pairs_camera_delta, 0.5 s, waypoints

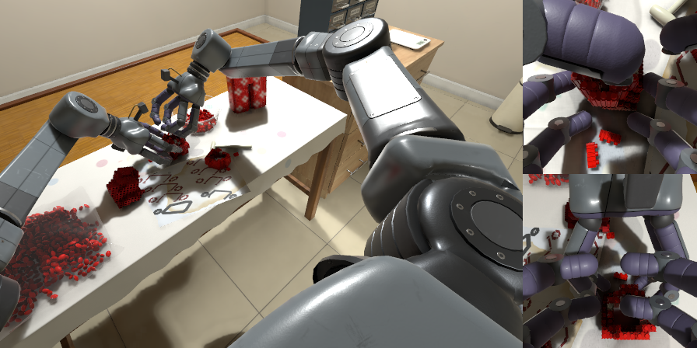R -280 -125 754, -54 82 16, -68 -54 49, 18, tips 22 -19 156, 22 19 156, -22 18 156, -22 -19 156. L -298 -80 817, 44 21 87, 69 54 -48, 59, tips 22 38 176, 22 -40 177, -22 -28 174, -22 28 174. Camera 1307, 0 -67 -75

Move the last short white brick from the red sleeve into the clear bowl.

R: position x=+0 y=+22 z=+24 rotation rx=+0.0 ry=+0.3 rz=+0.3 grip=-1 thumb thumb_x=+0 thumb_y=+0 thumb_z=+1 index index_x=+0 index_y=+0 index_z=+0 middle middle_x=+0 middle_y=+0 middle_z=+0 ring ring_x=+0 ring_y=+0 ring_z=+0 | L: position x=+0 y=+0 z=+0 rotation rx=-0.1 ry=+0.0 rz=+0.0 grip=-15 thumb thumb_x=+0 thumb_y=-8 thumb_z=-1 index index_x=+1 index_y=+13 index_z=-2 middle middle_x=+0 middle_y=+0 middle_z=+0 ring ring_x=+0 ring_y=+0 ring_z=+0
